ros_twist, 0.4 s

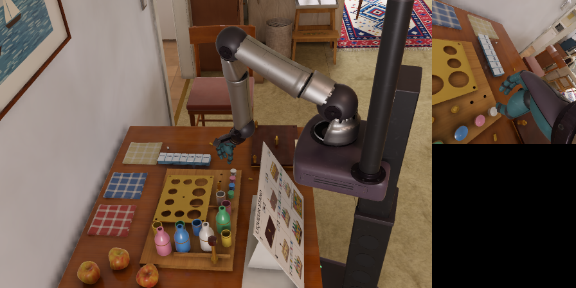R 478 -124 95, 0 0 -100, 82 -57 0, 27, tips 15 26 124, 24 68 126, 6 67 125, -10 41 63, -22 40 57. Base. Camera -72 1106 1200, 34 -72 -61, -92 -38 -7

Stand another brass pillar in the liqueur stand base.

twist: {linear: {x: -0.014, y: 0.174, z: -0.036}, angular: {x: 0.00, y: -0.01, z: -0.27}}
gripper: {position: 0.027}
thumb: {thumb_x: 0.000, thumb_y: 0.000, thumb_z: 0.000}
index: {index_x: 0.000, index_y: 0.000, index_z: 0.000}
middle: {middle_x: 0.000, middle_y: 0.000, middle_z: 0.000}
ring: {ring_x: 0.000, ring_y: 0.000, ring_z: 0.003}
little: {little_x: -0.002, little_y: 0.000, little_z: 0.003}
cmd_vel: {linear: {x: 0.000, y: 0.000}, angular: {z: 0.000}}
